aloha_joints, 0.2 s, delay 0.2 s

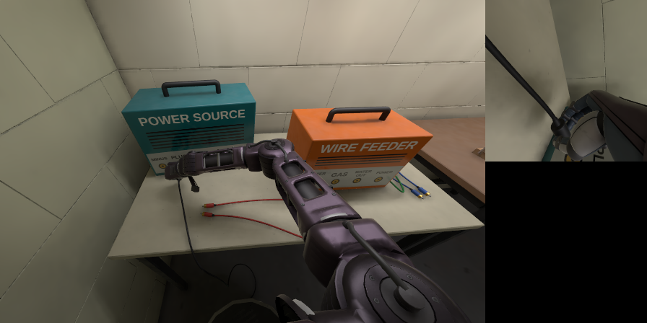R joints 79 24 -100 78 45 -32 -2, 646 -15 859, 57 -21 -80, 34 94 0, 15, tips 13 25 104, 20 53 106, 5 54 104, -9 36 47, -18 35 43. Torso joints 636. Base. Head -28 43. Camera 125 -40 1363, 65 -34 -68, -46 -89 0
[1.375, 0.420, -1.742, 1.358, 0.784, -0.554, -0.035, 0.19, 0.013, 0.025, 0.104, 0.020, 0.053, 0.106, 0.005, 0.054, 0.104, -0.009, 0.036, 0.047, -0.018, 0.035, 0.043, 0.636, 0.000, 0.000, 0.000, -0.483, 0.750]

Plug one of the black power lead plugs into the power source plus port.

[1.398, 0.387, -1.789, 1.228, 0.915, -0.451, -0.170, 0.00, 0.016, 0.052, 0.092, 0.017, 0.036, 0.099, 0.005, 0.043, 0.099, -0.009, 0.036, 0.047, -0.018, 0.034, 0.043, 0.636, 0.000, 0.000, 0.000, -0.482, 0.750]
